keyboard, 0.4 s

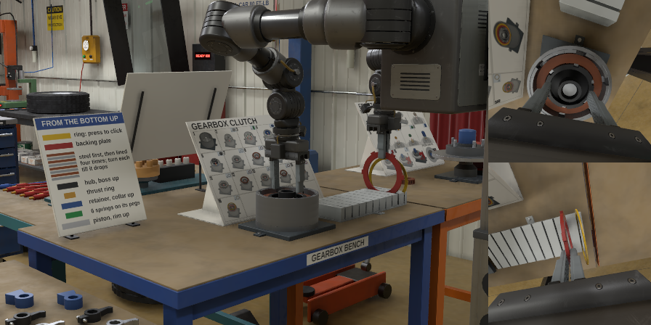R 415 297 2028, 0 100 0, 72 0 70, 6. L 111 336 1736, 3 100 1, 72 -1 -69, 70. Camera 1268, 0 16 99, 100 0 0

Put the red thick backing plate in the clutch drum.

R> a3 r81 s3 k5 j5 x6 L> d10 r49 w9 i5 q9 l8 z4
